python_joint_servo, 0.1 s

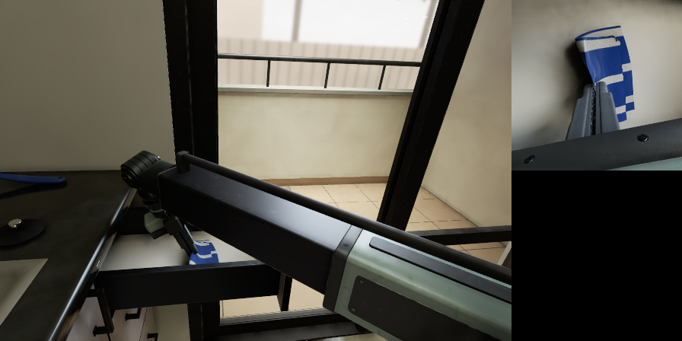R joints -92 312 -17 -102 32, 98 783 730, 30 -19 -94, 79 -49 35, 2. Torso joints 470. Camera -273 330 1236, 74 52 -43, 59 -80 5
arm.servo_j([-1.604, 0.312, -0.301, -1.774, 0.559])
arm.gripper.move(0.002)
torso.move(0.470)

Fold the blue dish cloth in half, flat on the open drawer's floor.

arm.servo_j([-1.592, 0.309, -0.219, -1.720, 0.561])
arm.gripper.move(0.001)
